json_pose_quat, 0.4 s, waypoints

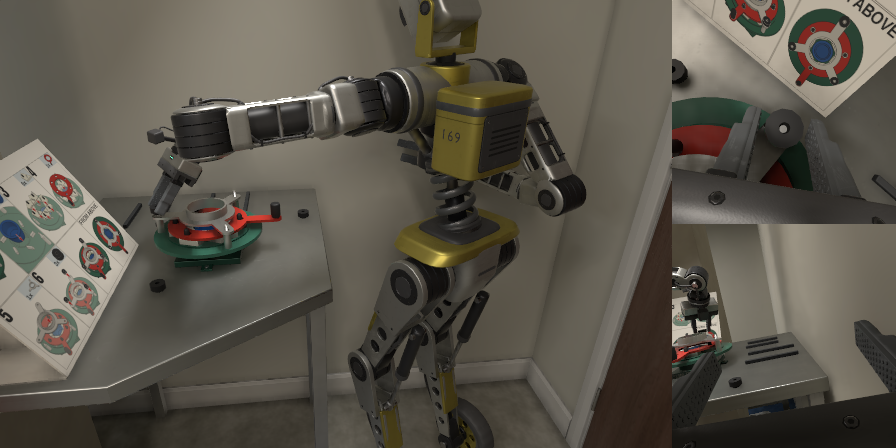R 256 -110 138, 60 76 25, 78 -63 5, 110. L 335 546 118, 0 61 -79, 100 -1 0, 38. Base. Camera -626 771 514, 72 -53 -44, -59 -80 -1
{"right": {"position": [0.256, -0.110, 0.138], "rotation": [0.326, -0.546, -0.282, -0.719], "gripper": 0.110}, "left": {"position": [0.335, 0.546, 0.118], "rotation": [0.228, -0.672, -0.666, -0.229], "gripper": 0.038}, "base": [0.000, 0.000, 0.000]}

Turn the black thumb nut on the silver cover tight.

{"left": {"position": [0.335, 0.551, 0.116], "rotation": [0.067, -0.707, -0.701, -0.070]}}
